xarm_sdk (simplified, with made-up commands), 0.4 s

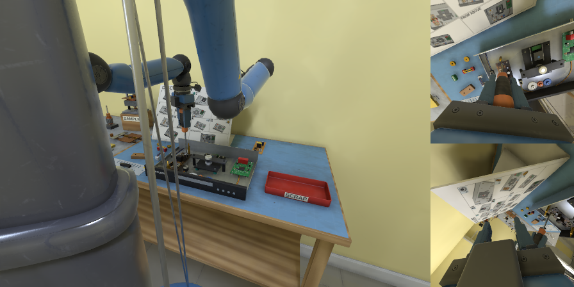R 516 -402 242, 59 54 -60, -75 8 -66, 50. L 438 -215 163, 0 0 -100, -90 -44 0, 30. Base. Camera -338 -132 436, 87 -24 -43, -26 -96 1
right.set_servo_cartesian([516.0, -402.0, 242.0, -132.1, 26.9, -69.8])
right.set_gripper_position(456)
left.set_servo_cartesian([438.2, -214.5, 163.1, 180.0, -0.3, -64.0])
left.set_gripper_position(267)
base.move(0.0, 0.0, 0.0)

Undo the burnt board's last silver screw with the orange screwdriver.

right.set_servo_cartesian([515.3, -399.9, 240.8, -132.1, 27.0, -69.8])
right.set_gripper_position(103)
left.set_servo_cartesian([438.4, -213.6, 169.7, 180.1, -0.2, -63.7])
left.set_gripper_position(1)
base.move(-0.1, 0.0, 0.0)
